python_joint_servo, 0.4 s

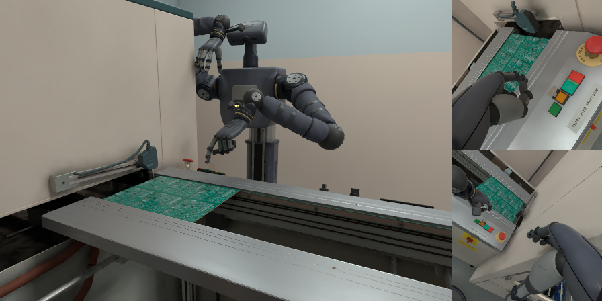R joints 143 30 -78 124 -67 98 -83, 301 -52 354, 0 0 -100, 100 0 0, 96, tips 15 -12 123, 21 106 124, 4 106 125, -13 107 122, -28 104 102. L joints 49 38 -44 116 47 -85 29, 532 131 57, 1 0 -100, -90 44 -1, 0, tips 33 -78 94, 29 -109 121, 5 -40 64, -10 -38 58, -22 -37 55. Torso joints 699. Camera 1394 613 308, -85 -47 -22, -49 87 -1
right.servo_j([2.490, 0.524, -1.356, 2.167, -1.171, 1.718, -1.440])
right.gripper.move(0.096)
right.move_thumb(0.015, -0.012, 0.123)
right.move_index(0.021, 0.106, 0.124)
right.move_middle(0.004, 0.106, 0.125)
right.move_ring(-0.013, 0.107, 0.122)
right.move_little(-0.028, 0.104, 0.102)
left.servo_j([0.851, 0.666, -0.763, 2.017, 0.821, -1.483, 0.498])
left.gripper.move(0.000)
left.move_thumb(0.033, -0.078, 0.094)
left.move_index(0.029, -0.109, 0.121)
left.move_middle(0.005, -0.040, 0.064)
left.move_ring(-0.010, -0.038, 0.058)
left.move_little(-0.022, -0.037, 0.055)
torso.move(0.699)

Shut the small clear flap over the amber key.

right.servo_j([2.490, 0.520, -1.356, 2.166, -1.172, 1.718, -1.439])
left.servo_j([0.819, 0.667, -0.777, 2.132, 0.789, -1.538, 0.587])
left.move_thumb(0.033, -0.078, 0.095)
left.move_ring(-0.010, -0.038, 0.059)
left.move_little(-0.021, -0.037, 0.055)
